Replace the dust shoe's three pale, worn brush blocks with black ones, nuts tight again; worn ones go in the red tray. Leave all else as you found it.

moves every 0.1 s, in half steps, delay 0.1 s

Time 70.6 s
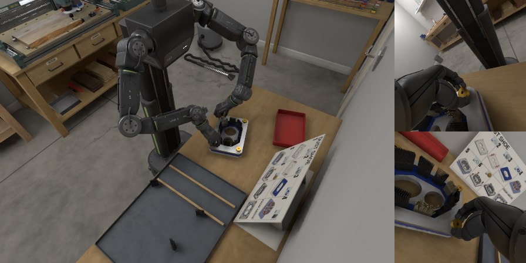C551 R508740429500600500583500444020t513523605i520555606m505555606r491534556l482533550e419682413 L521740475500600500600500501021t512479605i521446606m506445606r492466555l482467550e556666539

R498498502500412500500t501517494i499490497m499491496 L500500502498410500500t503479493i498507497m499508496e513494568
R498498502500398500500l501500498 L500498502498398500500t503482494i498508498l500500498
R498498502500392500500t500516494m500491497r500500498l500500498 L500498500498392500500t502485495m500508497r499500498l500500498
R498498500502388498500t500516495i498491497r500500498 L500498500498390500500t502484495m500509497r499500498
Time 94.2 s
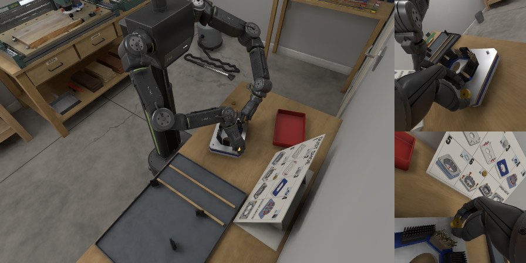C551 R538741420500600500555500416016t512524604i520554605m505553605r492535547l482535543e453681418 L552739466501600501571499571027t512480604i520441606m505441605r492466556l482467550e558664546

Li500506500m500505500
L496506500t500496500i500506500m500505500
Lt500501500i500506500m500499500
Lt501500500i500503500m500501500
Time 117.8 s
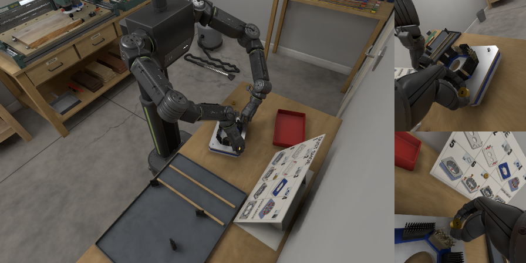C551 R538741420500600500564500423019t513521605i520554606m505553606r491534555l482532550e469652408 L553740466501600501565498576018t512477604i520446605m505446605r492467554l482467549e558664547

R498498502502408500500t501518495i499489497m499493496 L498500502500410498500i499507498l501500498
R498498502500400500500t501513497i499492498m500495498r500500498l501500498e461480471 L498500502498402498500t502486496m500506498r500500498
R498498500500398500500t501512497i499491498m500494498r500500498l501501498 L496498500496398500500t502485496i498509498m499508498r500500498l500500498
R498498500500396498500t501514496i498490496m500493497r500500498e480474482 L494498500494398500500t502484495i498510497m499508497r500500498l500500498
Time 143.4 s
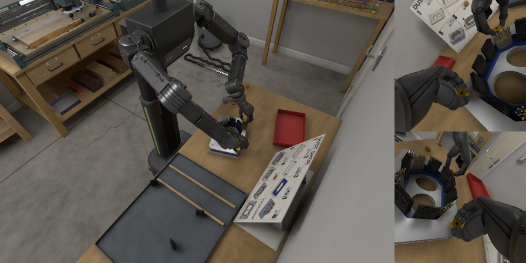C551 R538740420501600501569499572016t513524604i520553605m504551605r492535548l482534543e474642409 L552740466501600501419500559016t513476604i520448605m505446605r492466548l482465543e545682553

R494498498498466502500t501516495i498490497r499501499l500501499 L498498504500462498500r500499499
Lt502487496i498506498m500508497
Rt501513496i498490497 Lt501489497i499505498m500506498
R496498500500498500500t500513496i498488496m501492497r500501500 Lr499499499
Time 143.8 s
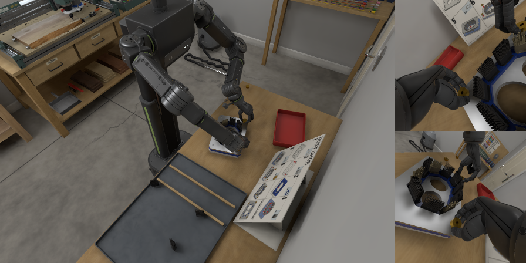C551 R538740420500600500557500582016t513525604i520555606m504552605r491535547l482535543e474645410 L552740466501600501410501545017t514476604i520447605m505446605r492465547l482465543e543685551

Lt500488497i499507498m500507498
Lt500486496i498508498m500508497
Lt500484495i498509497m500509496
hold
Rt500510497i499491497m499494497 Lt500488496i499506498m499507497
Rt500504499i500497499m500498499 Lt500496499i500502499m500502499
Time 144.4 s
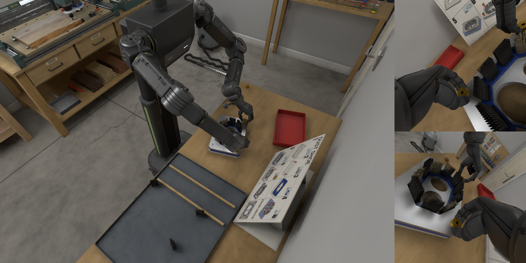C551 R538740420500600500557500582017t513524604i520555605m505553605r491536547l482535542e474645410 L552740466501600501410501544017t514477604i520447605m505446605r491464547l482465543e543685551

Rt500499500i500501500m500501500 L498498502500502500500t500501500i500499500m500499500
R498492500500508500500t500499500i500501500m501501500e492502494 L498492502500506500500t500501500i500499500m500499500
R498484502500514500500t500498500i499501500m500501500e486490488 L498486502500514500500t500502500i499498500m500498500
R498478502500528500500t500497500i499502500m500502500e476482478 L498478502500526500500t500502500i500498500m500498500
R498472502500546500500t500494500i500505500m500506500r500499501l500500501e467474471 L498474502502544500500t500504500i500497500m500497500
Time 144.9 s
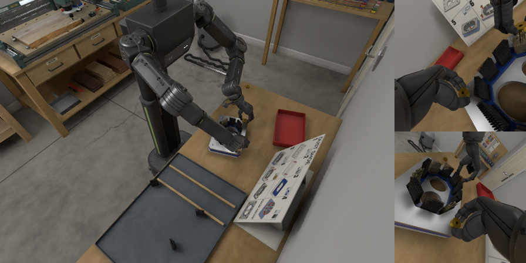C551 R538739419500600500562500579022t513522604i519558606m505556606r491536547l482535542e472644408 L552739466501600501413501549022t514479604i520445605m506443605r491464547l482465543e544684552

R498476502500578500500t500496500m500507499r500499504l500499503e467458471 L498476500502580500500t500503500i500496500m500497500r500501501l500500501
R500478504500612498500i500502500m500504500r500499503l500498505 L498480502502612502500t499501500r500502503l500501503
R500482504502632498500r500499505l500499503 L498484502502636502500r500501505
R496486502500642498500t500499500r500499504e514446506 L498488504500644504500l501502503e564398519
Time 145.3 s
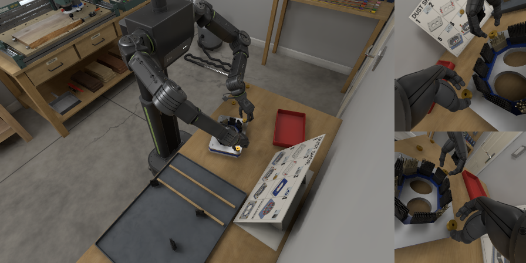C551 R538735420500600500592500540030t513518604i519562606m505561605r492535551l482533547e469636405 L551736466502600503447498585028t513481604i520441605m506441605r491466550l481466546e551675558

R492492500500638498500r500499504l501500501e508482504 L498490504498638504500r500500502l501501503e562394491
R488500496498630502500i501500500r500500502e494522498 L502492502498628504500r500500502l501501502e553400467
R486506496498622504500l500500501e486562496 L506496500498620502500
R488510498500620504500r500500501l500500501e482590500 L508500498498618502500r500500502l500500502
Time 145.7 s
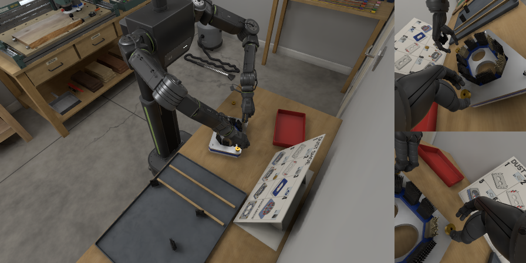C551 R539734420502600500596498470031t513518604i520561606m505561606r492534555l482533548e469636405 L551736467502600503517496599028t513481604i520441605m506441605r491466553l482468548e559661556

R490514500500622504500l500500501e492602514 L506504496498622502500
R490520502500602504500l500500501 L500508496496602504500r500500502
R492524502500566502500l500500501 L496514496496568506500
R494526502 L494518498
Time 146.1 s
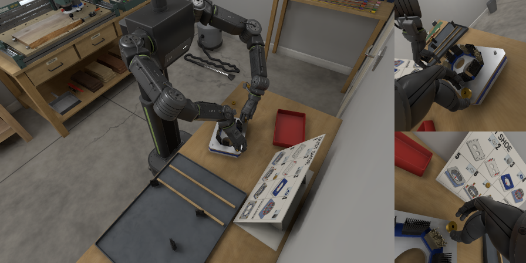C551 R538737420500600500565500424031t513518604i520561606m505561606r492534556l482533549e468649407 L552737466502600502566497575028t513481604i520441605m506441605r491466555l482467550e559661548

R496522502500512500500i500498500m500499500l501500501 L496520500m500501500
Rt500504501i500493500m500494500 Lt500496500i500505500m500506500
R498506502 L496506500
Rt500504500i500493499m500494499 L496502500t500496500i500505500m500506500
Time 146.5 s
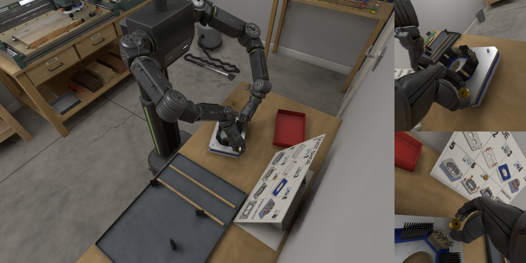C551 R537740420500600500561500421023t513520605i520556606m505557606r492534556l482533550e469652408 L552740466501600501570499571022t513479604i520444605m506445606r491466555l482467550e558663546

Rt500506500i500493500m500494500 Lt500501500i500505500m500501500
R498500502500492500500t500501500i499498500m500495500 L498500500500492500500i500505500
R498500502500478500500t500502500i499498500m500499500 L498500500500480500500t500499500i500501500m500502499
R498500502500456500500t501509498i499495498m500497498r500500499 L498500502500456498500t501491498i499502499m500505498r500500499l500500499
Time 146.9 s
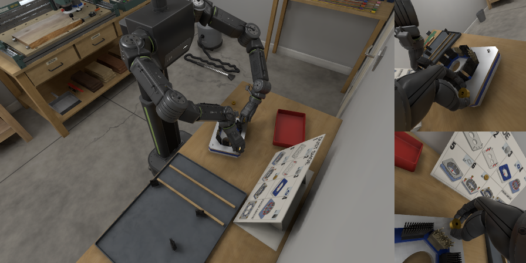C551 R538740420500600500564500423020t512521605i520554606m506553606r492534556l482533550e468651408 L551740466501600501568498574021t513480604i521448606m506446606r491466555l482467550e558663546

R498500502500430500500t502516495i499491497m499494497r500500497l500500498e478476478 L500500502500430498500t501485496i499505498m499507497r500500497l501500498
R498500500500412500500t502520493i498489496m499492496e470478475 L500500502498412498500
R498498502500402500500t501513496i499492497m500495498l500500498 L498498502498402498500t502487497i499506498m499507498r500500498l501500498
R498498500500398500500i499491497r500500498l500500498e472480479 L494498502496398500500t503486496i498508497m500508497r500500498l501500498
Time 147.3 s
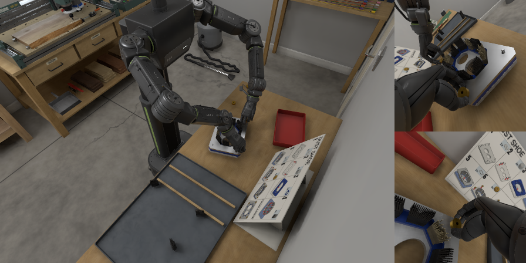C551 R538740420500600500589500455016t513524604i520554606m505552605r492534553l482533548e464648404 L552740466502600503533496594017t512476604i521447605m505447605r491466553l483467548e560660551

R498498502500396500500t500514496i499490497m500495498r500500498 L494498500494396500500t503485496i498510497m500509497r500500498
R498498504500396498500t500516495i498489496m500493497r500500498l501500498 L496498500494394500500t503484495r500500498l500500498
R498498502500396498500t501517495r500500498 L498496500494394498500r500500498l500500498
R500496502500398496500r500500498l500501498e567450533 L500496500494392496500t505484495i498508497m500509496r500500498
